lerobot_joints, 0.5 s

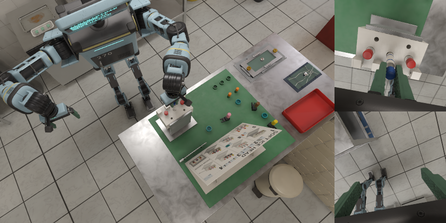R joints 139 55 -92 95 -73 107 -137, 482 -329 279, 0 0 -100, 0 -100 0, 110. L joints 134 18 -98 52 107 -103 45, 618 184 276, -1 0 -100, 19 -98 0, 15. Torso joints 440. Base. Camera 1001 43 1180, -37 10 -93, 40 92 -6
{"right_j1.pos": 138.7, "right_j2.pos": 54.7, "right_j3.pos": -92.5, "right_j4.pos": 95.4, "right_j5.pos": -72.9, "right_j6.pos": 107.0, "right_j7.pos": -137.0, "right_grip.pos": 100, "left_j1.pos": 134.4, "left_j2.pos": 18.2, "left_j3.pos": -97.6, "left_j4.pos": 51.8, "left_j5.pos": 107.2, "left_j6.pos": -102.6, "left_j7.pos": 44.9, "left_grip.pos": 14, "t1.pos": 439.8, "forward.pos": 0.0, "left.pos": 0.0, "turn_left.pos": 0.0}

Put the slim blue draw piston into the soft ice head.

{"right_j1.pos": 138.7, "right_j2.pos": 54.7, "right_j3.pos": -92.5, "right_j4.pos": 95.4, "right_j5.pos": -72.9, "right_j6.pos": 107.0, "right_j7.pos": -137.0, "right_grip.pos": 100, "left_j1.pos": 133.3, "left_j2.pos": 19.0, "left_j3.pos": -97.5, "left_j4.pos": 53.3, "left_j5.pos": 106.9, "left_j6.pos": -101.5, "left_j7.pos": 45.6, "left_grip.pos": 0, "t1.pos": 439.9, "forward.pos": 0.0, "left.pos": 0.0, "turn_left.pos": 0.0}
